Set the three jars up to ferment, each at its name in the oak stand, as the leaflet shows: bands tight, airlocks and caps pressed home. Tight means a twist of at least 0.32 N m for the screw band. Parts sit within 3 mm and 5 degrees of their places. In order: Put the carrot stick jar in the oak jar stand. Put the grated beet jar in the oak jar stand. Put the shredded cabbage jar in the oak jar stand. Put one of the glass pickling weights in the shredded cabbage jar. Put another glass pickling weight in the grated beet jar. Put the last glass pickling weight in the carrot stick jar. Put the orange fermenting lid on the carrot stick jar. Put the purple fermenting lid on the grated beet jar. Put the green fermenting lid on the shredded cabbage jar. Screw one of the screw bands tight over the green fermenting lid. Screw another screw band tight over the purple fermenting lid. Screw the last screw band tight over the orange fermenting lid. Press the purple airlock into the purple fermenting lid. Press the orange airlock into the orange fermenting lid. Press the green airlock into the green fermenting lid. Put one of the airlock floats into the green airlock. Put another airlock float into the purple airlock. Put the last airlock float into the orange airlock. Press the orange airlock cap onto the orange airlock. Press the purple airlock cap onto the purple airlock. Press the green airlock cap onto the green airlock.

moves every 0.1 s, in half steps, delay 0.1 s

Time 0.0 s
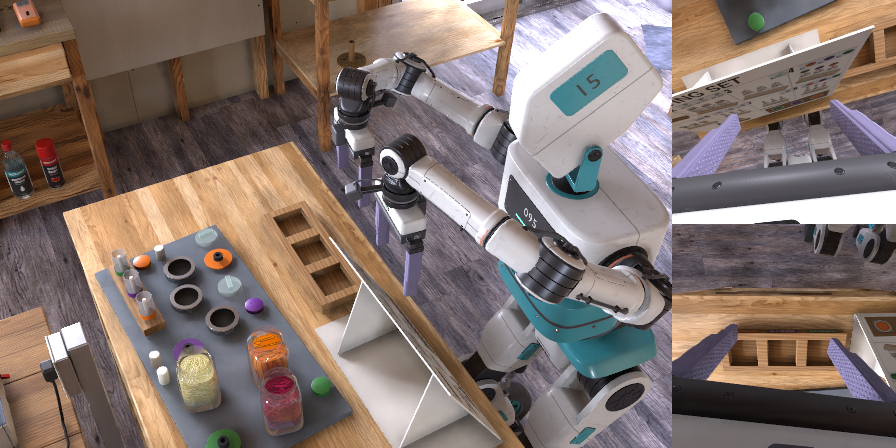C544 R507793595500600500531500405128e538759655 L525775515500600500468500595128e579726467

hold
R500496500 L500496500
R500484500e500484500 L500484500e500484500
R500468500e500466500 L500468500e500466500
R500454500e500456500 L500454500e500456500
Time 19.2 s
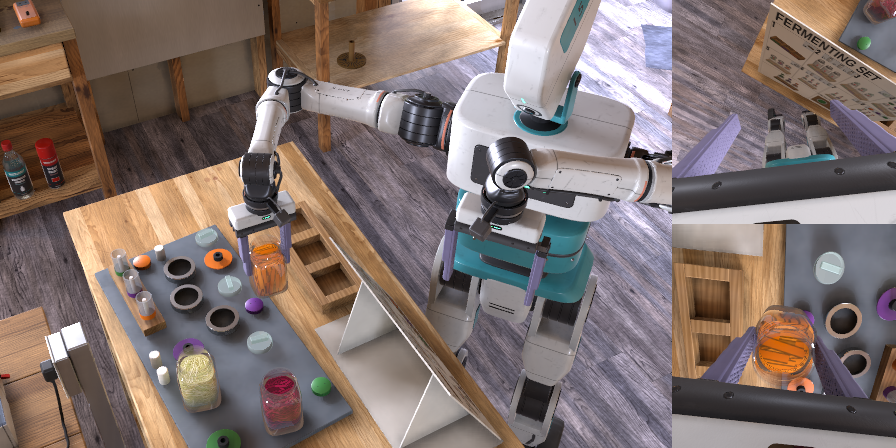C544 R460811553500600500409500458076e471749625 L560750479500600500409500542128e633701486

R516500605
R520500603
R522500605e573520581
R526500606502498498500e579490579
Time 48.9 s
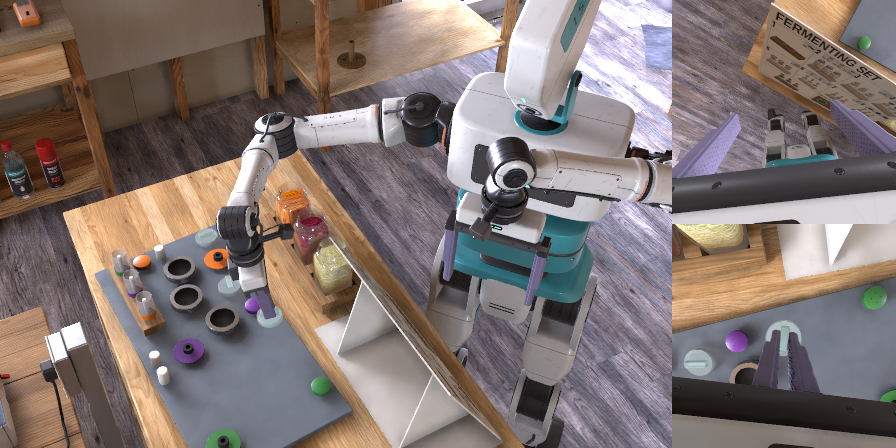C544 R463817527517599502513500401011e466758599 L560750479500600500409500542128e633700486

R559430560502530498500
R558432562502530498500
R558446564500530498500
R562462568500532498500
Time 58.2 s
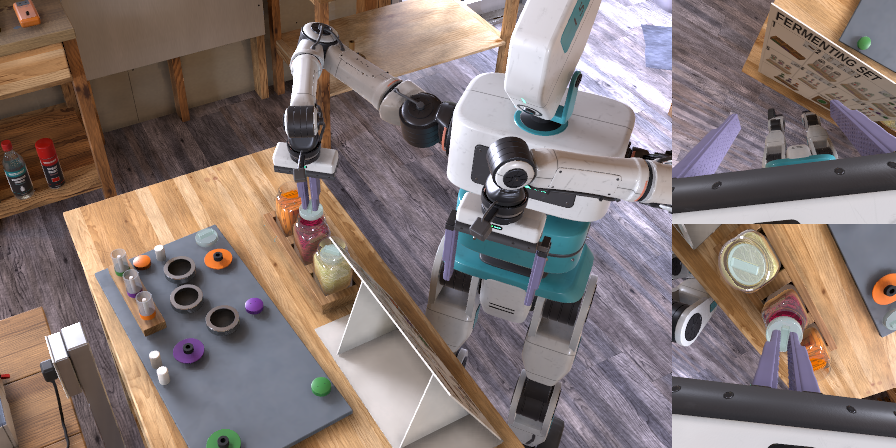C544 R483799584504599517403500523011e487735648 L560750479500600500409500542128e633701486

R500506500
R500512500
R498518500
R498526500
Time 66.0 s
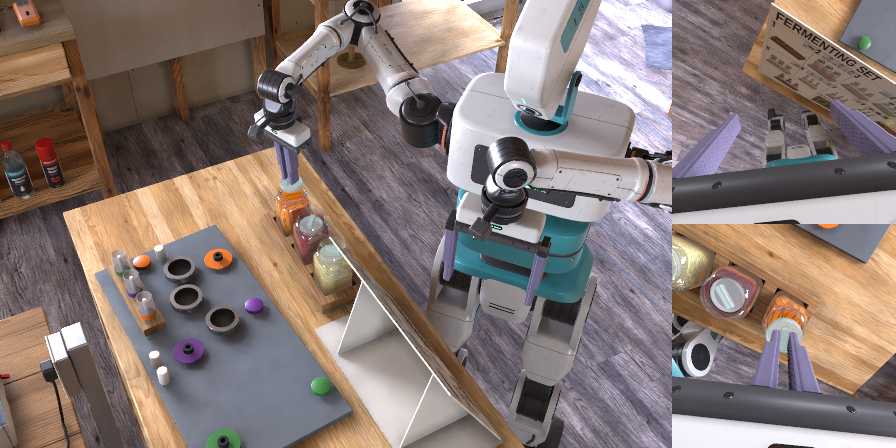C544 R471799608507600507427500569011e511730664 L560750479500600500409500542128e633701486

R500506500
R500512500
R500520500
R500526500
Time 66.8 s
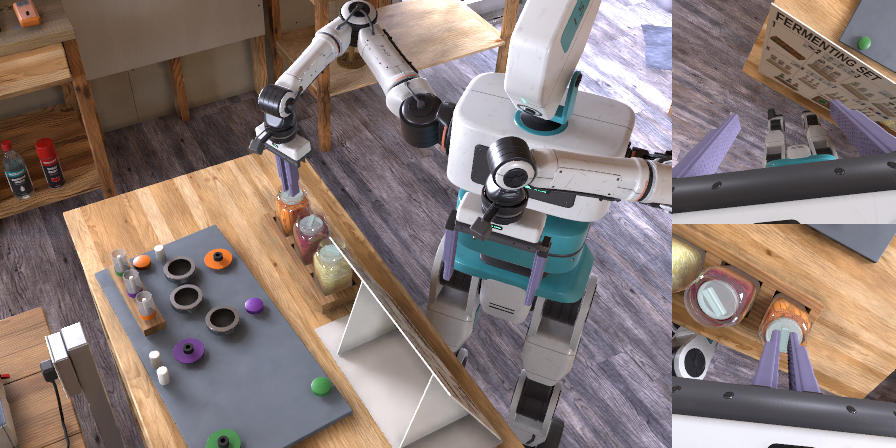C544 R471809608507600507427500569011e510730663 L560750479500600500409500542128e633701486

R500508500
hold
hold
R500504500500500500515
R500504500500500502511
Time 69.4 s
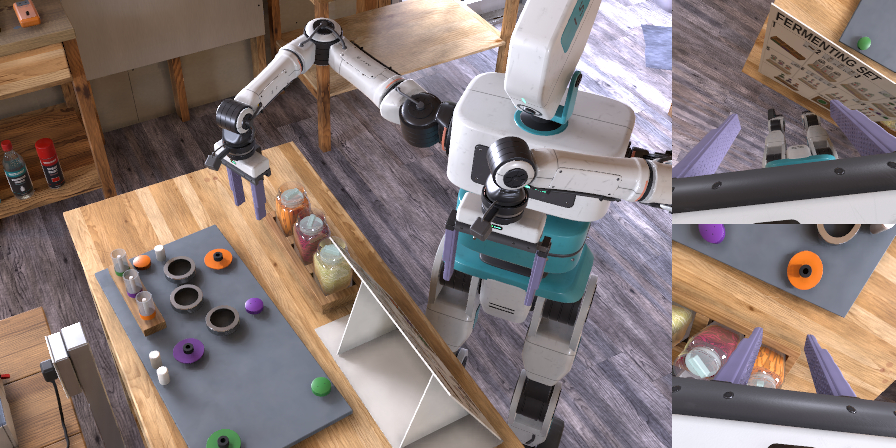C544 R446811592504600503428500569062e489735649 L560750479500600500409500542128e633701486

R434566460
R436562460498500506500
R450550469
R467534480498500504500
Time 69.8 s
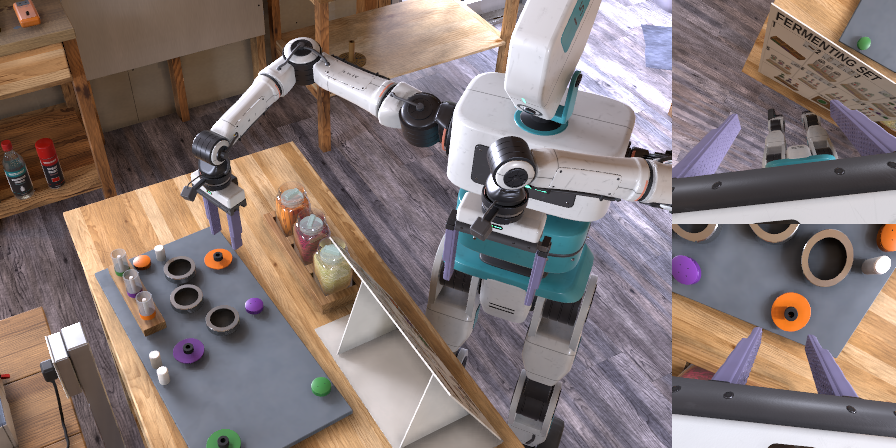C544 R432825583502600501428500569062e478741638 L560750479500600500409500542128e633701486

R483516491
hold
hold
hold
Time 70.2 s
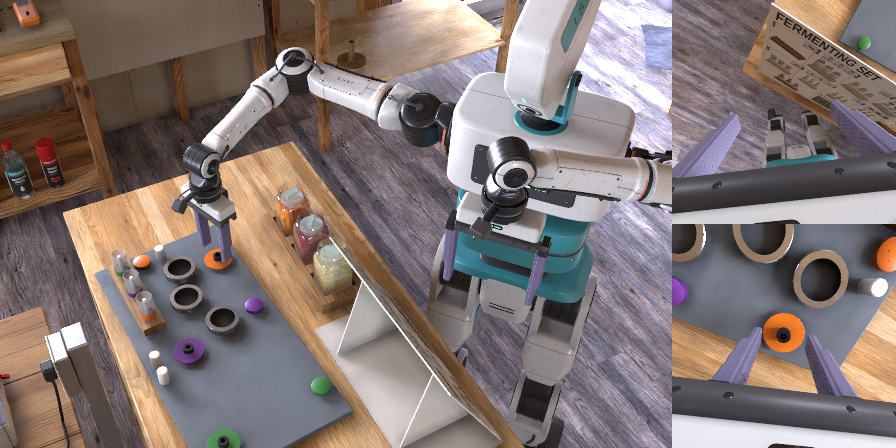C544 R427830581500600500428500569062e476743634 L560750479500600500409500542128e633701486

R502512500500500500476
R502522500
R500524500
R500520502
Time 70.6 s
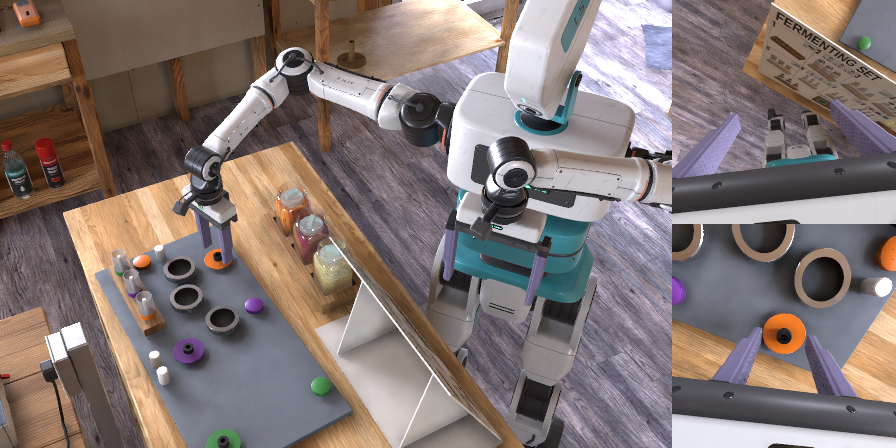C544 R428832581500600500428500569061e476743634 L560750479500600500409500542128e633701486

R500512500
hold
hold
R500500502500500500462
hold
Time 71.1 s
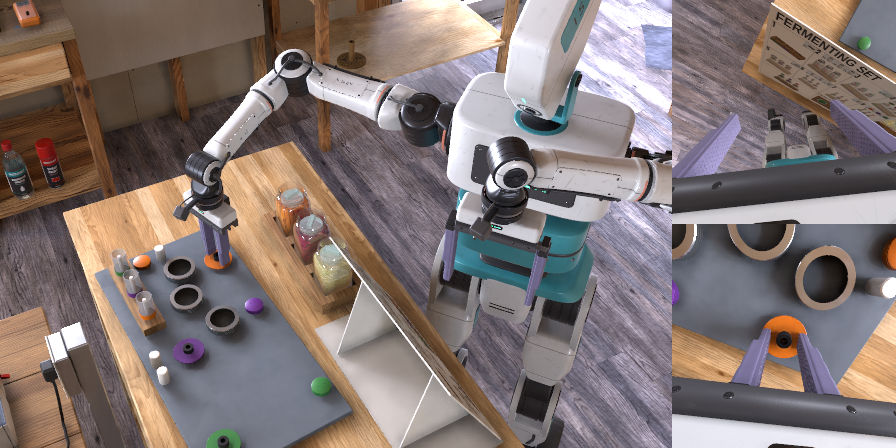C544 R428835581500600500428500569038e475743633 L560750479500600500409500542128e633701486

R500500500
hold
hold
hold
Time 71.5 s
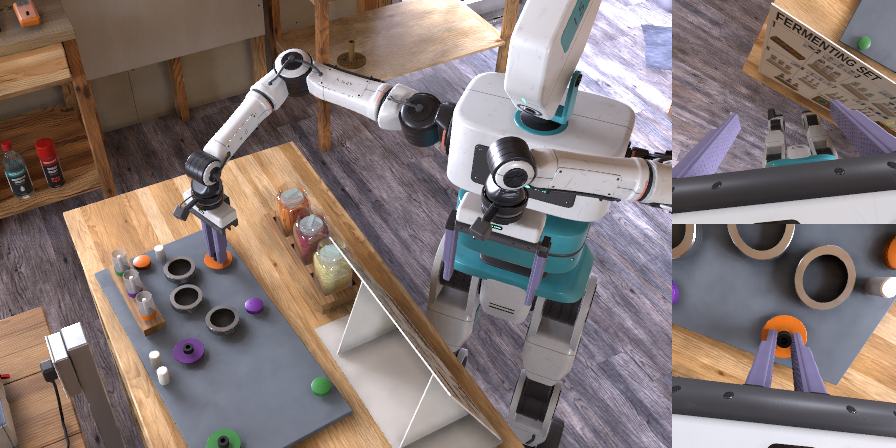C544 R428835581500600500428500569020e475743633 L560750479500600500409500542128e633701486

R500498500
R500490500
R500480500
R500474500
R500476500
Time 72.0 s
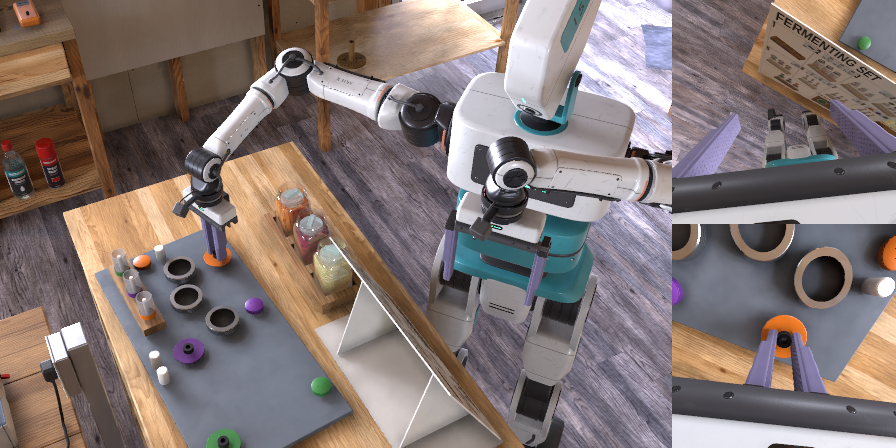C544 R428832581500600500428500569020e476743634 L560750479500600500409500542128e633701486

R500486500
hold
hold
hold
R512486507
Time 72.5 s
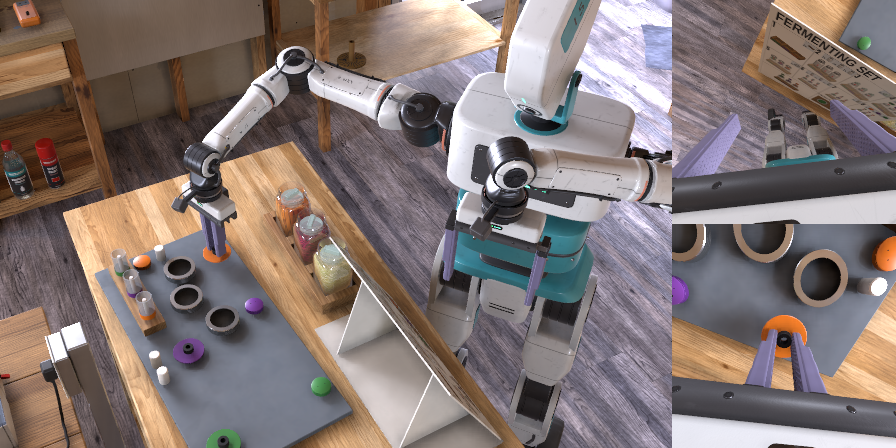C544 R427829581500600500428500569020e476743635 L560750479500600500409500542128e633701486

R523470513e518490527
R539448524e531486544
R552432533
R560426538
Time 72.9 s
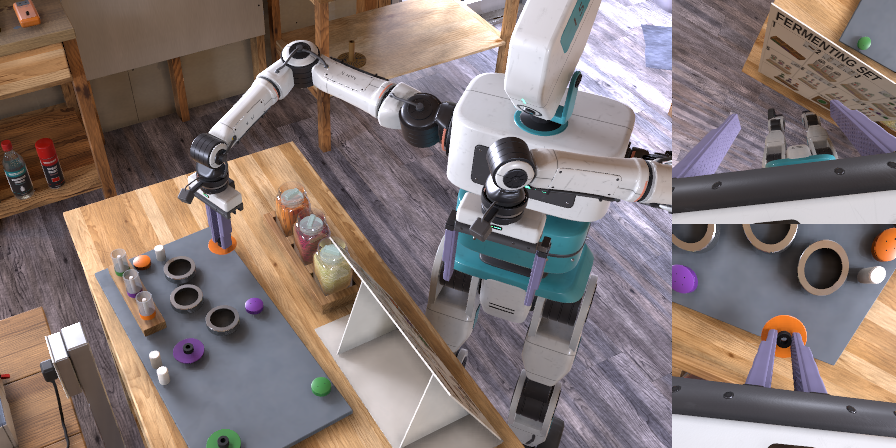C544 R432823584500600500428500569020e480740640 L560750479500600500409500542128e633701486

R560426538
R560424538
R562430538
R566450540e558488544
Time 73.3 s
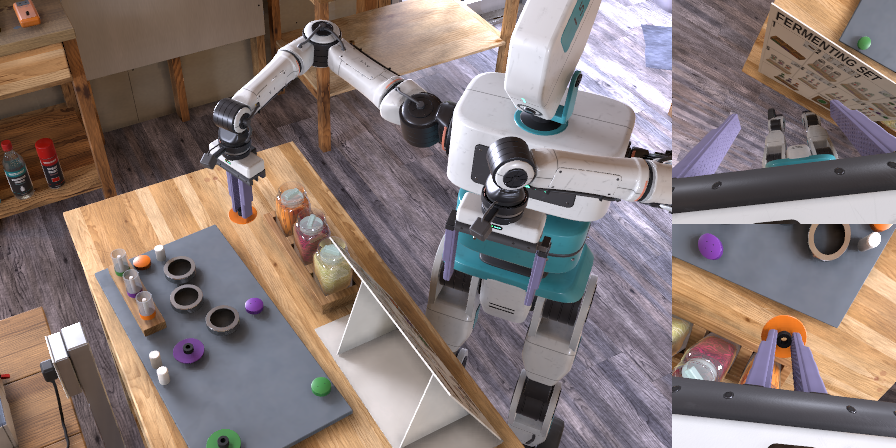C544 R445806592499600500428500569020e491735652 L560750479500600500409500542128e633701486

R569472544e563494544
R577490549
R581502551
R566506540
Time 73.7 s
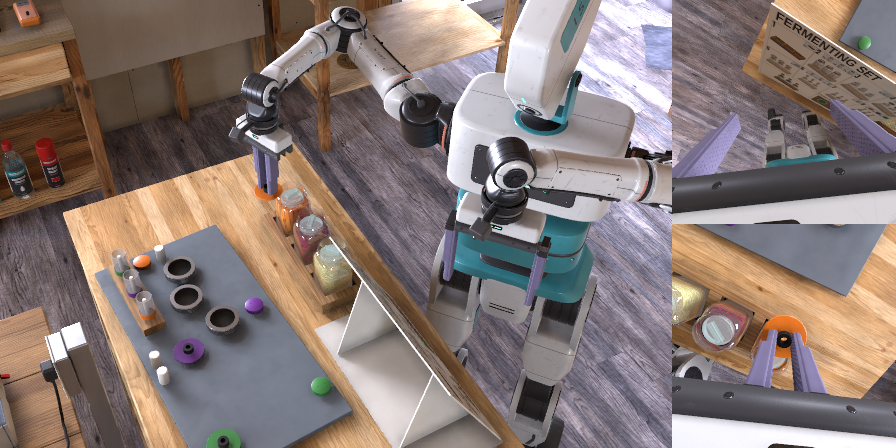C544 R460799602499600500428500569020e506732662 L560750479500600500409500542128e633701486

R544504527
R521504513
hold
R500500500
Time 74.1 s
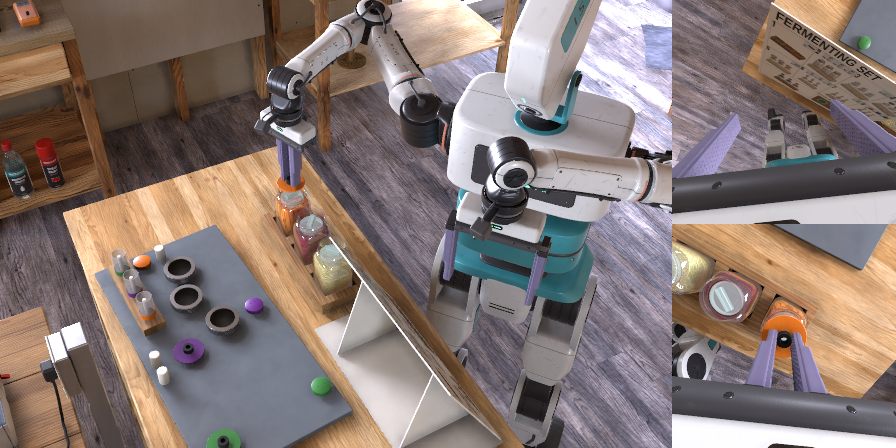C544 R471800608500600500428500569020e518731667 L560750479500600500409500542128e633701486

hold
R500500500
R500506500
R500514500
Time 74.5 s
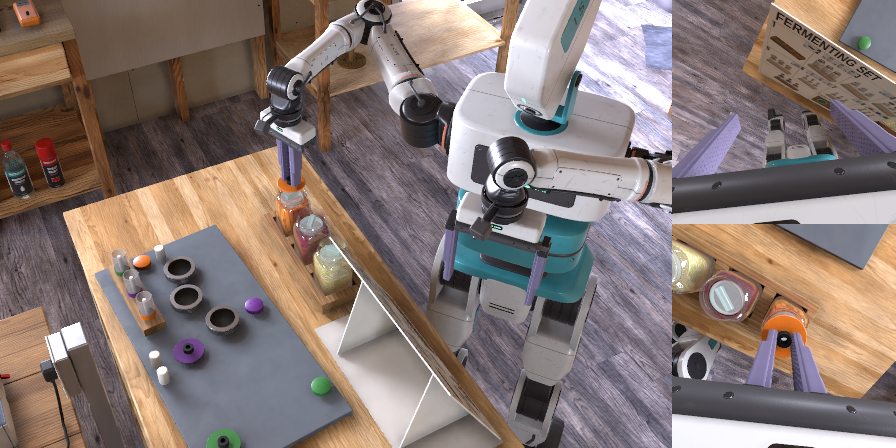C544 R471800608500600500428500569020e518731667 L560750479500600500409500542128e633701486

R498518500
R500520500
R500518500
R500512500e500508502
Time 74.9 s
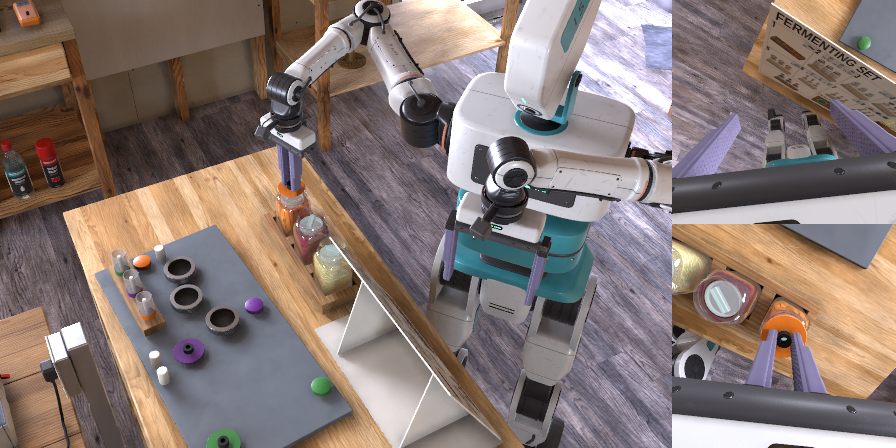C544 R471804608501600500428500569020e517732667 L560750479500600500409500542128e633701486

R500506500
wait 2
R500500500500500500514
R500500500500500500512
hold
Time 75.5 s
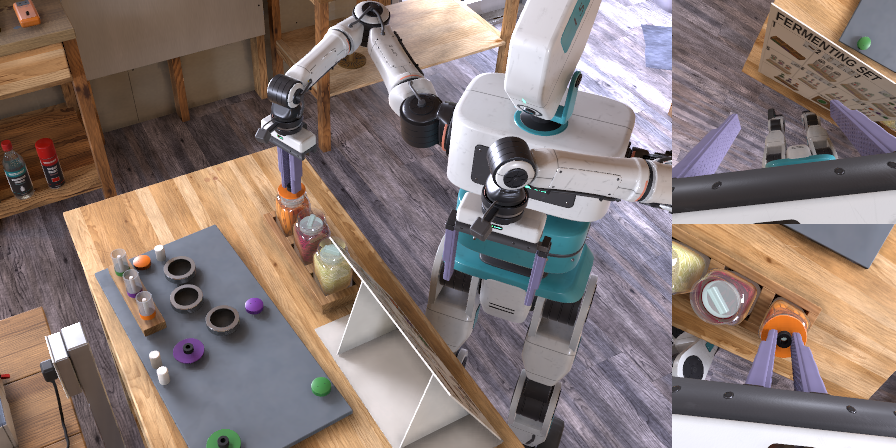C544 R471806608500600500428500569020e517733667 L560750479500600500409500542128e633701486

hold
R500498500
R500492500
R500482500
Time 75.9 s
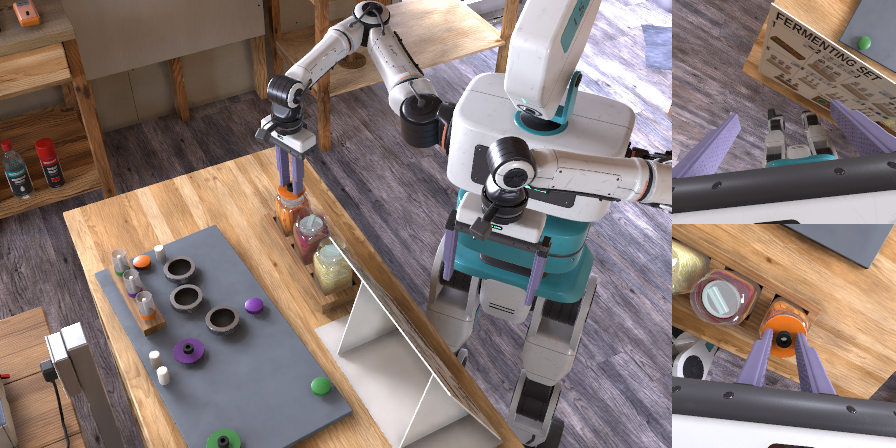C544 R471805608500600500428500569032e517733667 L560750479500600500409500542128e633701486

R500472500
R496466494500498500500
R489464481
R478476461498498502500
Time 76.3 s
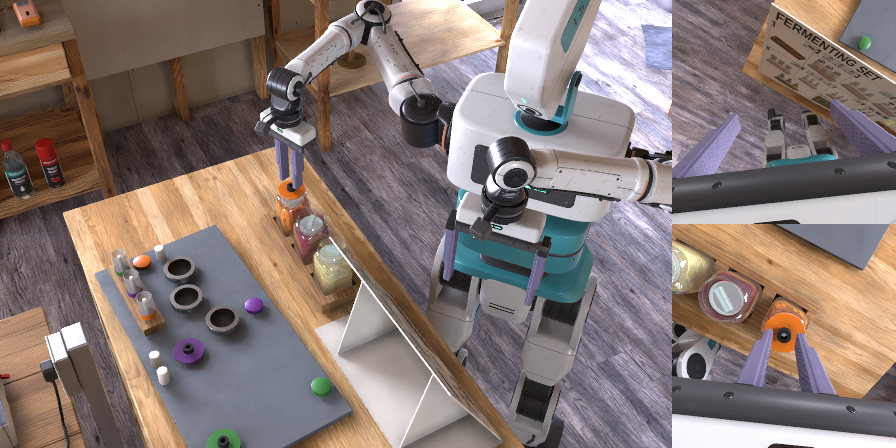C544 R471800607500600500427500569032e517732666 L560750479500600500409500542128e633701486

R466498440498496502500e432504470
R456516423498496502530e413508455
R451526413498496502500e407516446
R451530409498496502500
